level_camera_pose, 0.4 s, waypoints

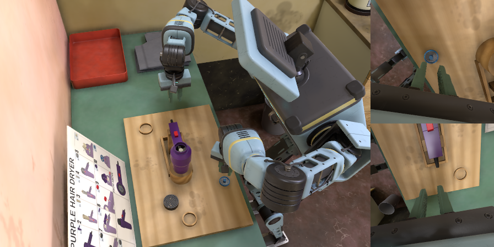R -35 948 924, 0 100 1, -98 0 -22, 22. L 152 1084 689, 0 100 0, -89 1 45, 24. Base. Camera 1183, 0 76 64, 100 0 0
R491737481500600501402500478022 L538771422500600500411501545024 B500500500

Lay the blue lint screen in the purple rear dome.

L539786422500600500411500545024
